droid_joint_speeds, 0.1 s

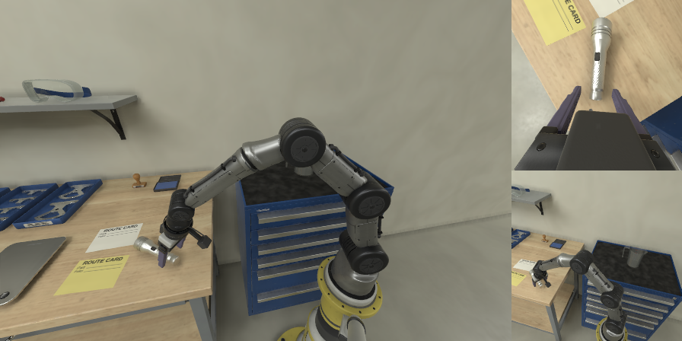R joints -33 16 27 85 -18 32 36, 468 259 45, 40 7 -91, 18 -98 0, 60. Camera 51 424 534, 49 -73 -48, -83 -56 0

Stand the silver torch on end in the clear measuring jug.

[0.00, 0.39, -0.56, 0.47, -0.18, -0.28, 0.21, 0.25]
